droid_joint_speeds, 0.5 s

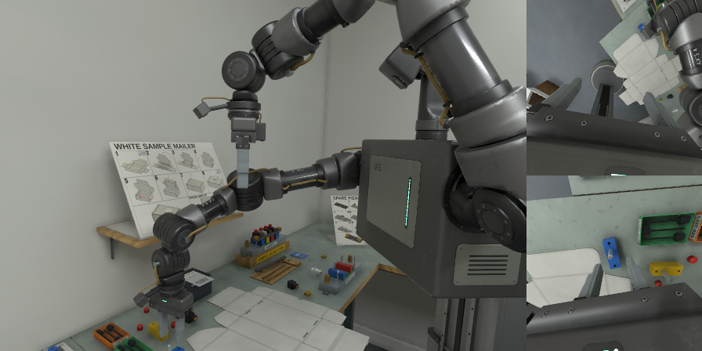R joints 81 2 -115 45 -66 11 -101, 633 -131 82, 0 -1 -100, 86 -51 1, 42. L joints 155 -6 -135 96 -27 59 -160, 457 9 522, 0 0 -100, 0 -100 0, 110. Torso joints 839. Camera 467 640 605, -8 -99 -12, -100 8 3

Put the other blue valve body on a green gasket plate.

[-0.09, -0.05, -0.05, -0.13, 0.08, 0.03, -0.06, 0.61, 0.00, 0.00, 0.00, 0.00, 0.00, 0.00, 0.00, 0.00, 0.000]
